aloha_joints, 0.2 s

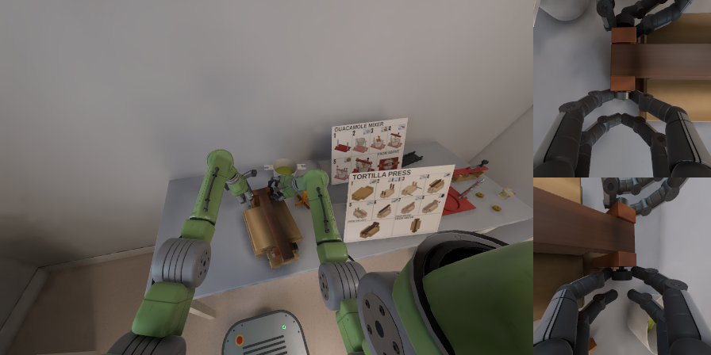R joints 10 -26 82 45 57 -85 -2, 604 -165 92, 54 42 -73, 78 9 62, 23, tips 18 -19 147, 18 20 147, -18 15 146, -18 -14 146. L joints -18 12 68 22 52 -111 61, 589 -38 94, 7 -30 -95, -99 -10 -4, 17, tips 18 17 146, 18 -17 146, -18 -6 142, -18 5 142. Torso joints 734. Base. Camera 112 -19 730, 66 -15 -74, -22 -98 0
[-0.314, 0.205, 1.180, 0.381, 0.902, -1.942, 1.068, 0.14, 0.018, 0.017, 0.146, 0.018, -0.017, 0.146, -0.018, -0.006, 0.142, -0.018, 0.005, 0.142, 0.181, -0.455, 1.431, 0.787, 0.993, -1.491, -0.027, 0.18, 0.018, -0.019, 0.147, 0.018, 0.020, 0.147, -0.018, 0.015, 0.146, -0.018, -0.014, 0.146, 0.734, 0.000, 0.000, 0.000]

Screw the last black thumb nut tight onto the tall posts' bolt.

[-0.363, -0.071, 1.274, 0.640, 0.700, -1.744, 0.977, 0.02, 0.018, -0.006, 0.135, 0.020, 0.016, 0.128, -0.018, 0.013, 0.131, -0.018, -0.015, 0.131, 0.150, -0.272, 1.456, 0.584, 0.990, -1.708, 0.181, 0.06, 0.018, -0.017, 0.147, 0.017, 0.016, 0.146, -0.018, 0.015, 0.146, -0.018, -0.014, 0.146, 0.734, 0.000, 0.000, 0.000]
